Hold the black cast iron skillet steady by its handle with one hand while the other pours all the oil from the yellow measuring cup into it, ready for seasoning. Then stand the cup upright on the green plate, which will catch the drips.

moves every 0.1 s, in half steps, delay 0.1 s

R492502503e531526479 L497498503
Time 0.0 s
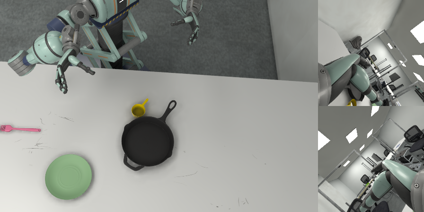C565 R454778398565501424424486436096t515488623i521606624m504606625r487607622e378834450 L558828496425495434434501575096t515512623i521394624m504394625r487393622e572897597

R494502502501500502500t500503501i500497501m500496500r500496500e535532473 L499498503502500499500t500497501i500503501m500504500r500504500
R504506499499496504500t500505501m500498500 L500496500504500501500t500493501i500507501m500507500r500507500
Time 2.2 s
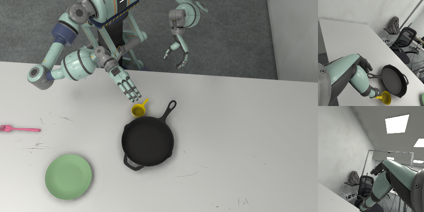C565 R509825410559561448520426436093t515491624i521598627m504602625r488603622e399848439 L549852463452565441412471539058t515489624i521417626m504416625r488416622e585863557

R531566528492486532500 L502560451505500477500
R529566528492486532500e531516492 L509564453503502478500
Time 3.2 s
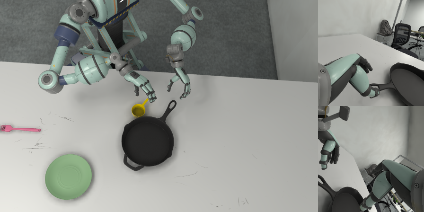C565 R520862425529580447574446459093t515491624i521598627m504602625r488603622e408854437 L558884442467578447414498551058t515489624i521417626m504416625r488416622e580870556

R498560530490486533500 L503512495
R495558529492486532500e526508495
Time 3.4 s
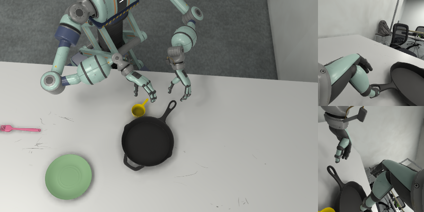C565 R519870429519581445584458467093t515491624i521598627m504602625r488603622e411856437 L559886441466578447415500553058t515489624i521417626m504416625r488416622e580870556

R491556530492486532500
R489552529492486532500
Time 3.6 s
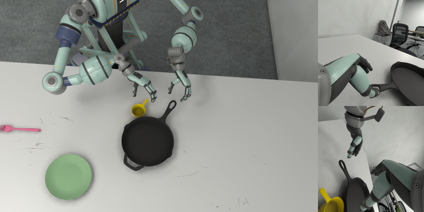C565 R518877432512581443591467473093t515491624i521598627m504602625r488603622e413857436 L559886440466578447415500553058t515489624i521417626m504416625r488416622e580871556

R484552529492486532500
R482550527490486533500
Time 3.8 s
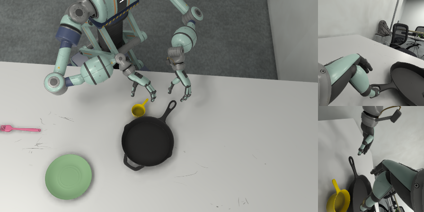C565 R517881434507581442594476478093t515491624i521598627m504602625r488603622e413857436 L559886441466578447415500553058t515489624i521417626m504416625r488416622e580870556

R483542525491488530500
R484534520494490525500
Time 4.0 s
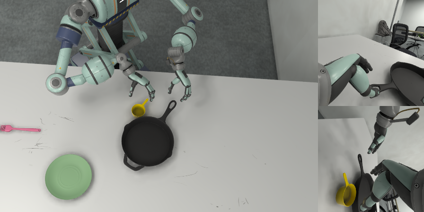C565 R515888437499579438598489484093t515491624i521598627m504602625r488603622e416859436 L559886440466578447415500553058t515489624i521417626m504416625r488416622e580870556

R486524515496492520500 L499498503
R491516510496494514500
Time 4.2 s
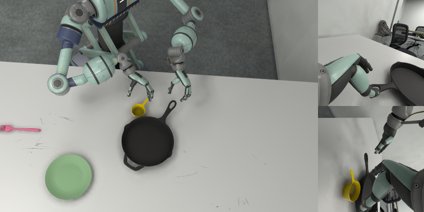C565 R513891439494577437599497488093t515491624i521598627m504602625r488603622e417859436 L559886441466578447415500553058t515489624i521417626m504416625r488416622e580870556

R494508506498498507500
hold
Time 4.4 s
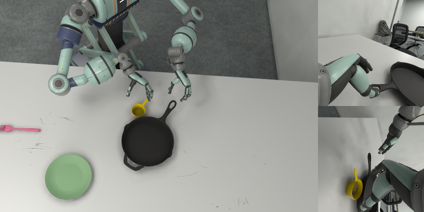C565 R512892439493576436599500489093t515491624i521598627m504602625r488603622e417859436 L559886441466578447415500553058t515489624i521417626m504416625r488416622e580870556

hold
R499498503500500500500
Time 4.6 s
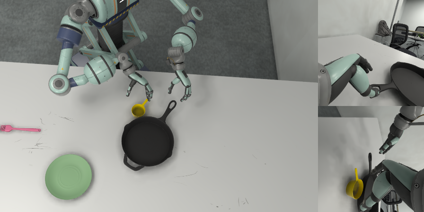C565 R512892439493577436599500489093t515491624i521598627m504602625r488603622e417859436 L559886441466578447415500553058t515489624i521417626m504416625r488416622e580870556

hold
hold
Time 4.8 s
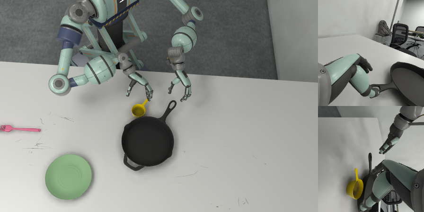C565 R512892439493577436599500489093t515491624i521598627m504602625r488603622e417859436 L559886441466578447415500553058t515489624i521417626m504416625r488416622e580870556

R497498503 L495496504
hold
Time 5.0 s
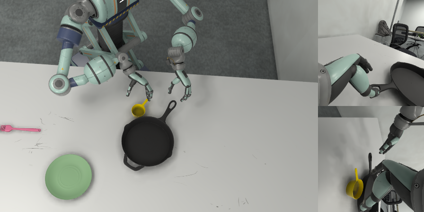C565 R512892439493577436599500489093t515491624i521598627m504602625r488603622e417859436 L559886441466578447415499553058t515489624i521417626m504416625r488416622e580870556

hold
hold
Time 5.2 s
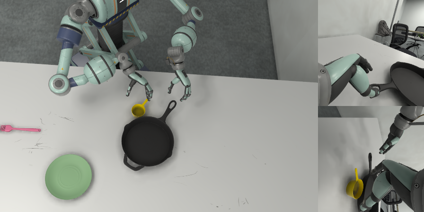C565 R512892439493577436599500489093t515491624i521598627m504602625r488603622e417859436 L559886441466578447415500553058t515489624i521417626m504416625r488416622e580870556

R497504499 L496504499
R496512495500498500500 L492512494
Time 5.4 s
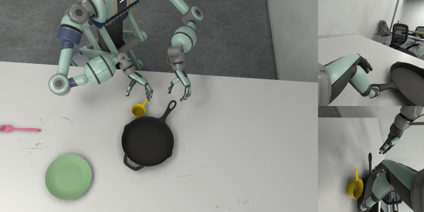C565 R512892439493577436599500489093t515491624i521598627m504602625r488603622e417859436 L559886441466578447415500553058t515489624i521417626m504416625r488416622e580871556

R495528487500494500500 L485526488
R495540480500492500500 L481538481
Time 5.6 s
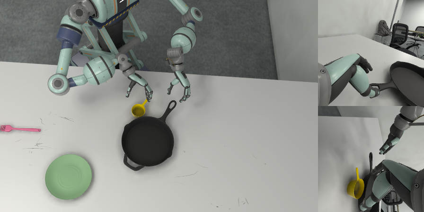C565 R512895438494577436600500491093t515491624i521598627m504602625r488603622e415860437 L557889439466578447415499553058t515489624i521417626m504416625r488416622e579872555

R495550479500494500500 L480546477
R495552479500496500500e489510506 L482546477
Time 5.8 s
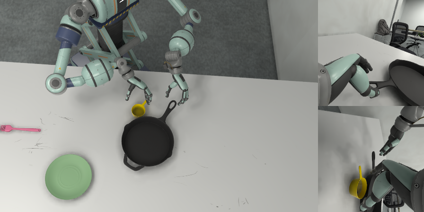C565 R512899436495577436600501493093t515491624i521598627m504602625r488603622e413860437 L556893437466578447415499553058t515489624i521417626m504416625r488416622e578873554

R498548482e497510505 L482544479e480508477
R499542484e503512503 L485538482e488492479
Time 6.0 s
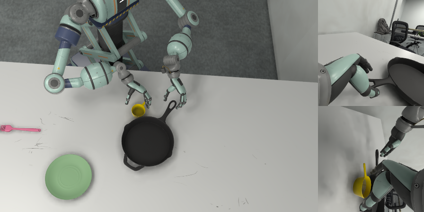C565 R511906432496577436600501494093t515491624i521598627m504602625r488603622e410862439 L554899434466578447415499553058t515489624i521417626m504416625r488416622e574875552

R498536488 L489530485e495482479
R497530491t500504501i500505499m500498500r500499500 L490524489t500498500i500501500m500502500r500502500e495482480
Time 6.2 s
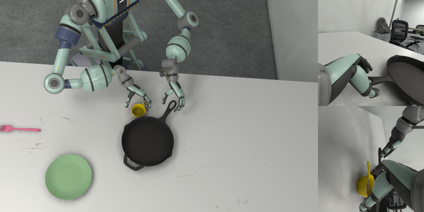C565 R511911431496577436600501494093t515491624i521598627m504602625r488603622e410863439 L552903432466578447415499553058t515489624i521417626m504416625r488416622e574873550

R498520494i500502499m500497500r500496500 L491518492t500495500i500505500m500505500r500505500e492492484
R499514496m500497500 L492514496m500505500r500505500
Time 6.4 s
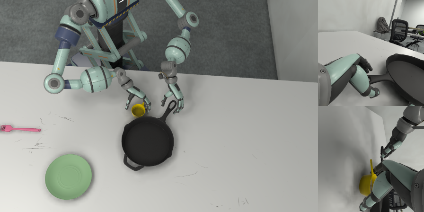C565 R511913430496577436600501494092t515493624i521600626m504601625r488602622e410863439 L552905431466578447415499553057t515489624i521417626m504417625r488417622e574872549

R497508499t500501500m500499500 Lt500496500i500505500m500505500r500505500
R498502501t500505501m500499500 Lt500496500i500505500m500505500r500505500
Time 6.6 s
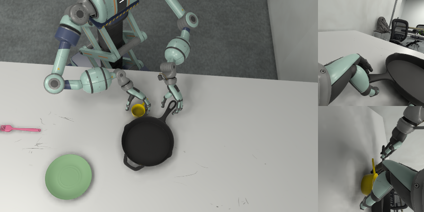C565 R511914429496577436600501494089t515495625i521599626m504599625r488599622e409864440 L551906430466578447415499553049t515485624i521421626m504421625r488421622e573873548

Rt500510501i500497501m500498500r500496500 Lt500496500i500505500m500505500r500505500
Ri500496501 Lt500496500i500506500m500505500r500505500
